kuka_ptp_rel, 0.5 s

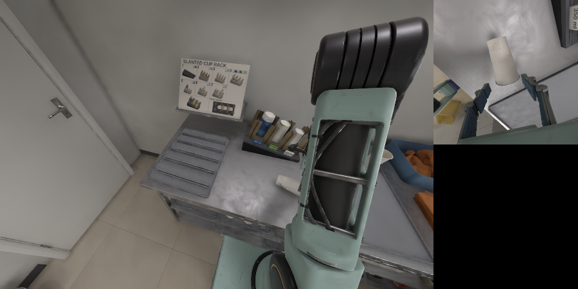R joints -17 32 -32 118 8 36 -93, 432 -129 965, -6 -19 -98, 96 -26 -1, 83. Torso joints 434. Base. Head 17 47. Camera -4 158 1570, 65 20 -73, 29 -96 0

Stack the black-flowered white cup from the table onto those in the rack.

PTP_REL {A1 -26.29, A2 25.42, A3 -6.39, A4 -16.20, A5 -11.64, A6 17.17, A7 33.89}
